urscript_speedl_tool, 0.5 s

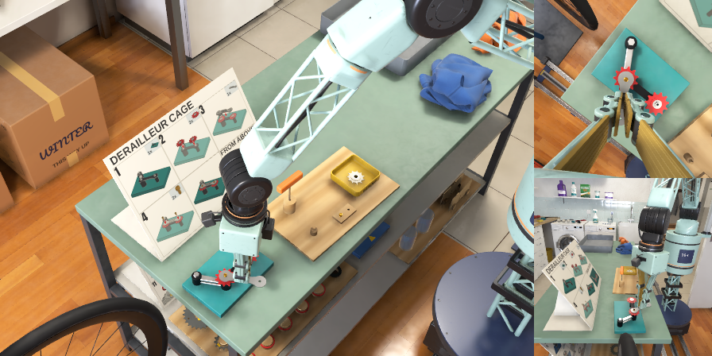R -45 1299 811, -4 100 1, 17 0 99, 5. Camera 1385, 1 77 64, 100 -1 0

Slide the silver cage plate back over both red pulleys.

speedl(in_tool([0.002, 0.015, -0.003, 0.01, -0.08, -0.38]), a=5)
rq_move(255)
